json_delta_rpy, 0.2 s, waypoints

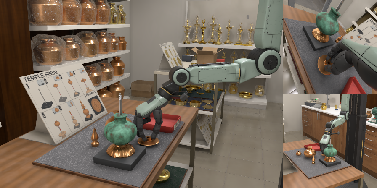R 484 220 45, 0 -1 -100, 88 48 0, 19, tips 20 36 149, 31 73 150, 8 74 150, -14 51 68. Camera 204 1152 476, 30 -92 -26, -95 -32 1

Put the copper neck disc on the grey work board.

{"arm": {"position": {"x": 0.6, "y": 0.2, "z": -4.2}, "rotation": {"roll": 0.1, "pitch": -0.3, "yaw": 0.0}, "grip": 0.03, "thumb": {"thumb_x": 0.9, "thumb_y": 13.2, "thumb_z": -3.6}, "index": {"index_x": -1.3, "index_y": -5.9, "index_z": -1.6}, "middle": {"middle_x": -0.2, "middle_y": -5.2, "middle_z": -1.9}, "ring": {"ring_x": 0.0, "ring_y": -0.4, "ring_z": 0.2}}}
